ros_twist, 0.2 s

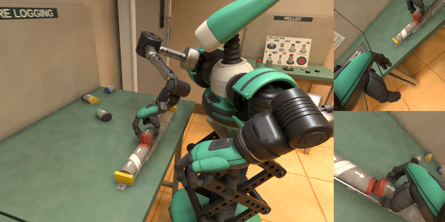R 393 46 60, -2 -2 -100, 87 -50 -1, 41, tips 15 17 124, 24 74 125, 6 74 125, -10 42 56, -22 42 51. L 320 401 162, -1 0 -100, -77 63 0, 68, tips 15 -5 125, 24 -88 126, 6 -89 125, -10 -40 66, -22 -39 59. Base. Camera 476 668 478, -22 -87 -45, -97 22 4

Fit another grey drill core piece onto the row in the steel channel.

right_twist: {linear: {x: 0.001, y: 0.000, z: -0.061}, angular: {x: 0.00, y: 0.00, z: 0.00}}
right_gripper: {position: 0.027}
right_thumb: {thumb_x: 0.000, thumb_y: 0.000, thumb_z: 0.000}
right_index: {index_x: 0.000, index_y: 0.000, index_z: 0.000}
right_middle: {middle_x: 0.000, middle_y: 0.000, middle_z: 0.000}
right_ring: {ring_x: 0.000, ring_y: 0.000, ring_z: 0.000}
right_little: {little_x: 0.000, little_y: 0.000, little_z: 0.000}
left_twist: {linear: {x: 0.000, y: 0.000, z: 0.000}, angular: {x: 0.00, y: 0.00, z: 0.00}}
left_gripper: {position: 0.068}
left_thumb: {thumb_x: 0.000, thumb_y: 0.000, thumb_z: 0.000}
left_index: {index_x: 0.000, index_y: 0.000, index_z: 0.000}
left_middle: {middle_x: 0.000, middle_y: 0.000, middle_z: 0.000}
left_ring: {ring_x: 0.000, ring_y: 0.000, ring_z: 0.000}
left_little: {little_x: 0.000, little_y: 0.000, little_z: 0.000}
cmd_vel: {linear: {x: 0.000, y: 0.000}, angular: {z: 0.00}}
